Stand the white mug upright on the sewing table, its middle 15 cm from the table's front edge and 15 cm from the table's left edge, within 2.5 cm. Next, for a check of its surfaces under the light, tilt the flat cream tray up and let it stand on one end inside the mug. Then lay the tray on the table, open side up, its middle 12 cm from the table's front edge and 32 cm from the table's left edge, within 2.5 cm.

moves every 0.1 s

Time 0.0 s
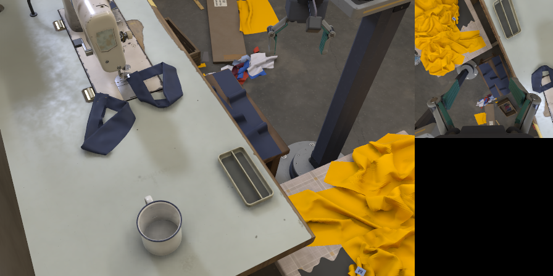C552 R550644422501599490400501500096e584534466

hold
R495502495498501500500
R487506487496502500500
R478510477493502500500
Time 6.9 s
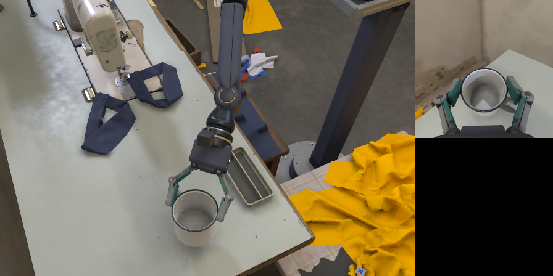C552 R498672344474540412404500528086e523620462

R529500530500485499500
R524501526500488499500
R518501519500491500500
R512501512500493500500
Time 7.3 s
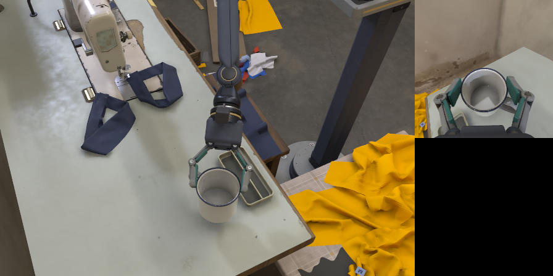C552 R508672355489540409401500511086e520620475

R506501505
R502500502
hold
hold
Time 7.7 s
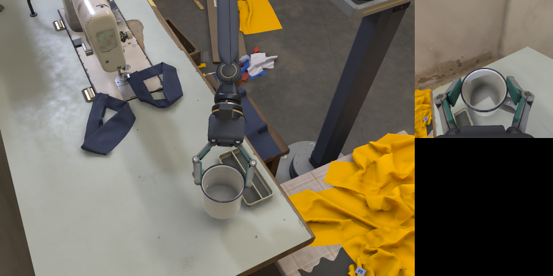C552 R510672357494540409400500507086e519620477

hold
R500507500
R500515500
R500518500
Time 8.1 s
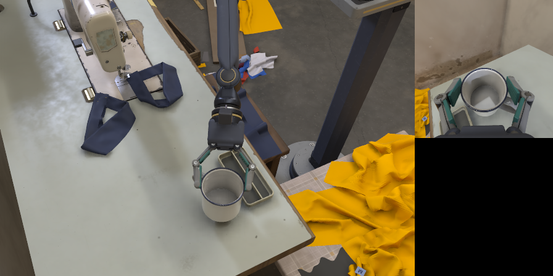C552 R510676357494540409400500507086e520623477

R500518500
R500515500
R500511500
R500506500
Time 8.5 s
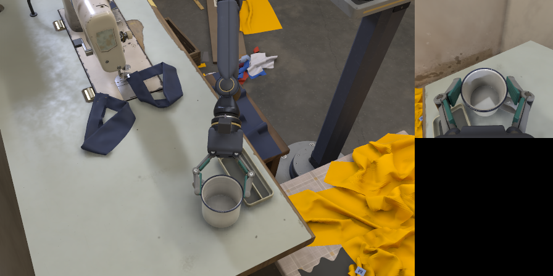C552 R510682357494540409400500507086e521629476

hold
hold
R500501500500500500510
hold
hold
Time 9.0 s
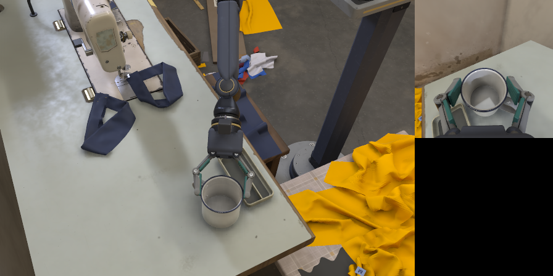C552 R510683357494540409400500507086e521629476

hold
hold
hold
hold
hold
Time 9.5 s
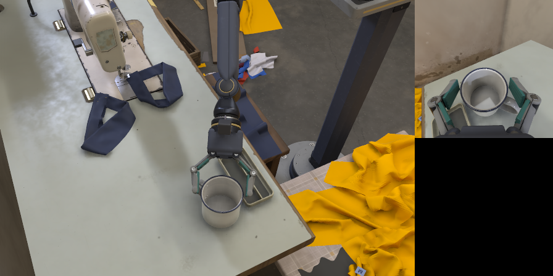C552 R510683357494540409400500507096e521630476

R500488505
R501478509501499500500
R502477511503493500500
R503481511505487500500
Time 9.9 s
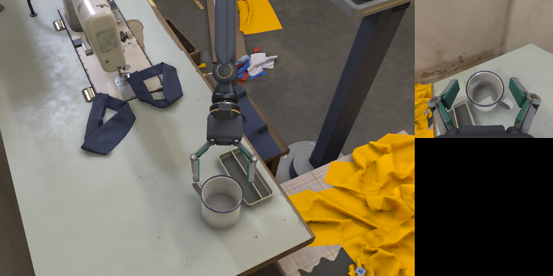C552 R511675361500543410400500500096e519620479

R503488510507484500500
R502495507508483500500
R502498505508482501500e502481483
R503499505508482502500
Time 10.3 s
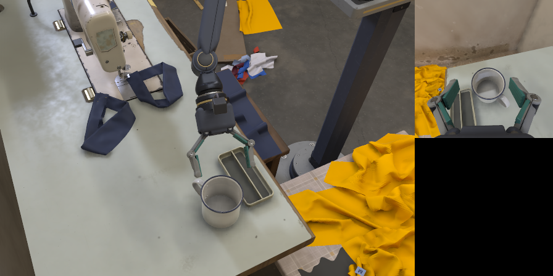C552 R512672364522553418403500474096e519607474

R503500506508482502500
R502500506507482503494
R502500506507482503500
R502500506507482504500
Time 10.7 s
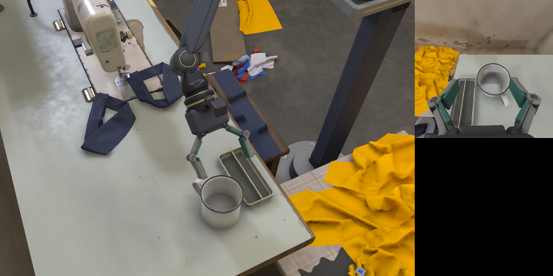C552 R513672367540563433414500449096e522604465

R502500505506483504500
R502501505506483504500
R503501506506482505500
R502501506506482506500
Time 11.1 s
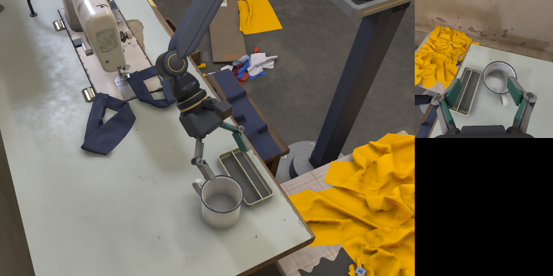C552 R513672369550571452431499428090e525605455

R502501506506483506500
R502501506505483506500
R502501506504482506500
R502502506504482506500
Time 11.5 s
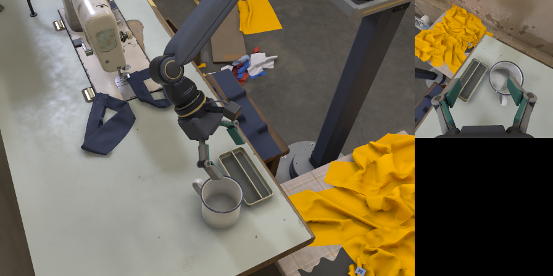C552 R514673372554579471453499412090e530609445

R502502506504482507500
R501502506503483507500
R501502506503483507500
R501502506502482508500e519515479
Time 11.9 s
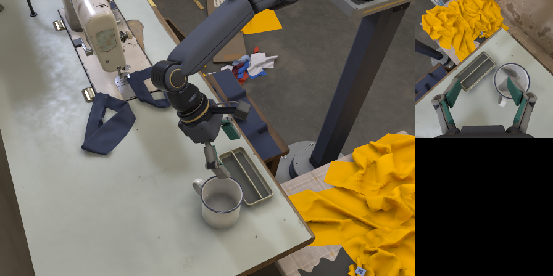C552 R514674375550586489478500402090e538615434

R502503506502482508500
R502502506501483507500
R501502506500483508500
R500502506500482508500
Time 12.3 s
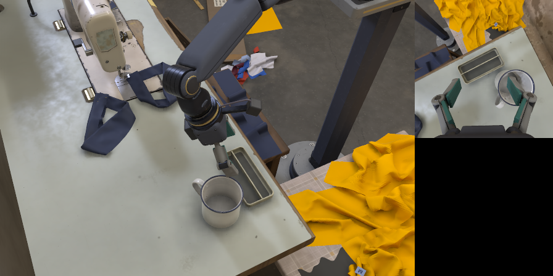C552 R515675377540591502505499400090e539611433

R500502506500482508500
R501502505499483508500
R500502505498483507500
R500503505498482507500
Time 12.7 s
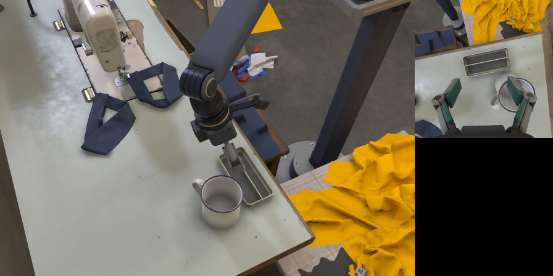C552 R515676380528595509532500405090e538602435

R500503505497483507500e496483509
R500503505497483507500e495483510
R501503505496482507500
R500503505496482507500
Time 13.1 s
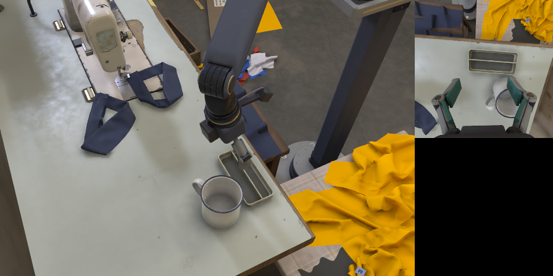C552 R515677382515598510557500418090e536594439

R500503505496483506500
R500503505495483506500
R501503504494483505500
R501503504494483505500
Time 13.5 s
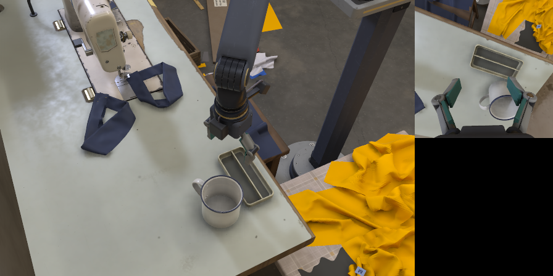C552 R515679384504600504576499436090e535588443

R501504505494483505500
R501504505494482504500
R501504504494482504500
R501505504493483503500e493496515
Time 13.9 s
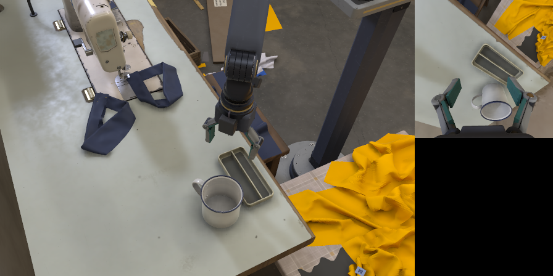C552 R516681386498600495591500459090e534583448

R501504504493483503500e492498517
R501504505493483502500
R501505504493483502500
R501505504493483501500
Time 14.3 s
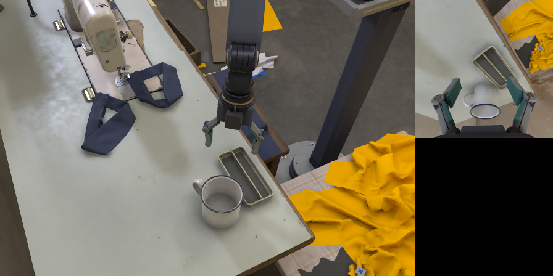C552 R516683388497599483599500484090e530582455

R501505504492482501500
R501505505492482500500
R502506505492483499500
R502506504492483499500
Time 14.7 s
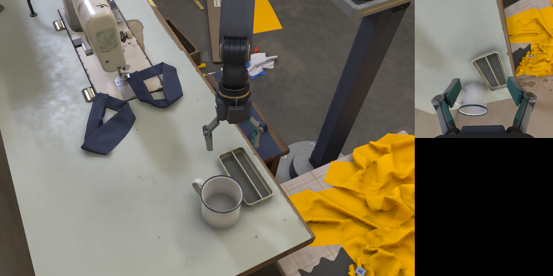C552 R517685390504596472599500512090e526586464

R502506504492483499500
R502505504493483499500
R502505504494484498500
R501505504494486498500
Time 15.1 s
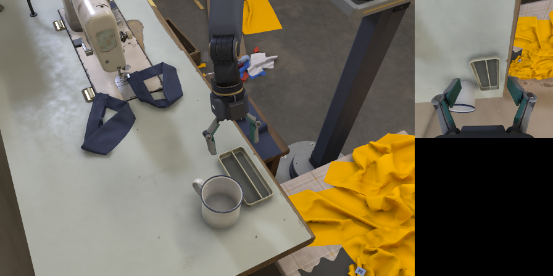C552 R518688392514592464593500536090e521594473

R501504504495490498500
R501503502497494499500
R500501501499497499500
R500500500
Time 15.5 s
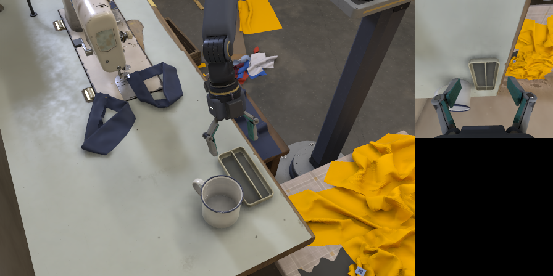C552 R518688392519590462590500544090e520600478

hold
hold
hold
R502507497
R504514494
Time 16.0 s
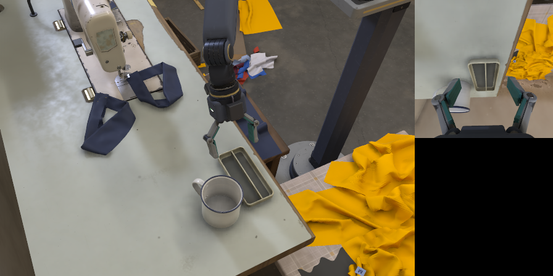C552 R519691391519590462590500544090e520600477

R505518493
R504518493e500514491
R503515493e500513492
R502511495e501508494
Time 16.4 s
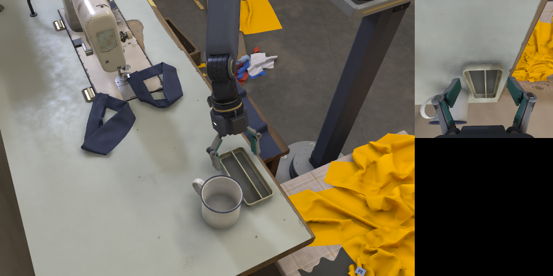C552 R520698388519590462590500544090e520606473

R501506497e500504496
Re500501499
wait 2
R500500501500500500460
R500500500500500500460
R500500500500500500460
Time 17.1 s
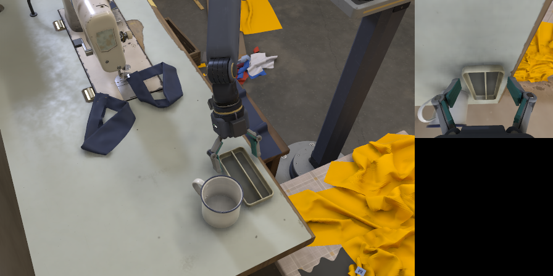C552 R520699388519590462590500544090e520607472

hold
hold
R500500500500500500460
R500500500500500500460
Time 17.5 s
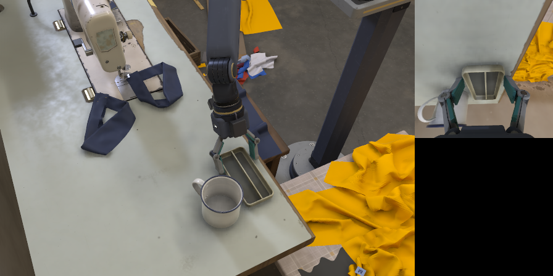C552 R520699388519590462590500544074e520607472

R500500500500500500460
R500500500500500500490
R500500500500500500490
R500496500502499501490
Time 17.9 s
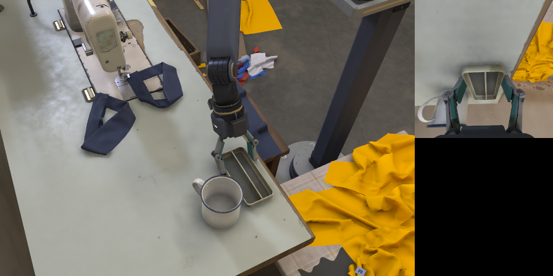C552 R520699388519590462590500544070e520607472

R500489500504496502500
R500479500507493504500
R499471500510491505500
R499468498511489507500
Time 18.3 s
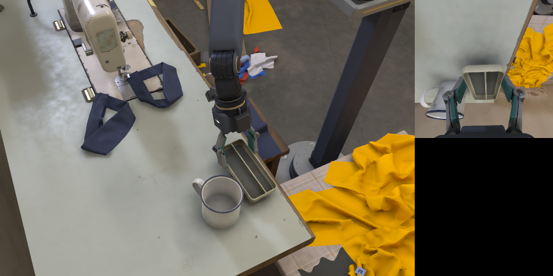C552 R520690388516595473585500552070e522599467

R499469495511488508500
R498471492512489508500
R497473490511489508500e513486474
R497475490510488509500e513489476
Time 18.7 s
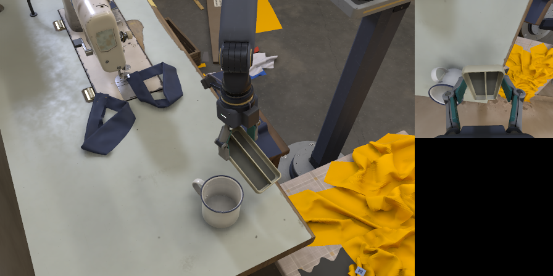C552 R519677385507599492575500566070e527590457

R497476490510488510500
R497478490510488511500
R498480491509488511500
R497480490509489511500
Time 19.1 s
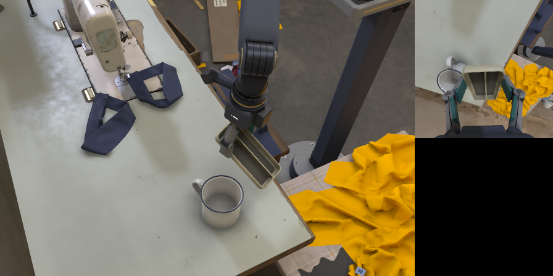C552 R518668381494600505563500578070e534584446

R496482490508489511500
R497483490507488512500
R497485490507488513500
R497486489507488513500
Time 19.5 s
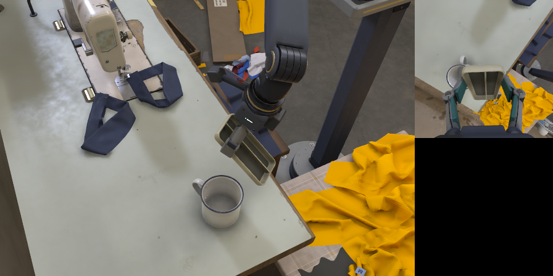C552 R517659376472595514546500589070e541581438

R497487490506488513500
R497488490505489513500
R497489489505489513500
R497491489504488513500
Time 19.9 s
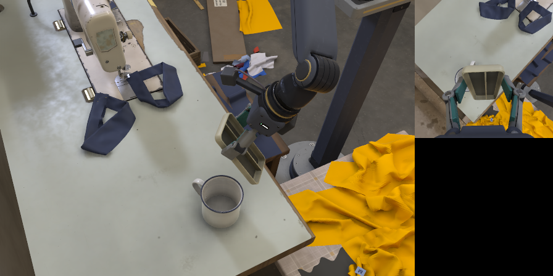C552 R516655372453587515532500595070e548579433

R497493489503488514500e508498494
R497494489503488514500e508498494
R497495489502488514500
R497496489501488514500
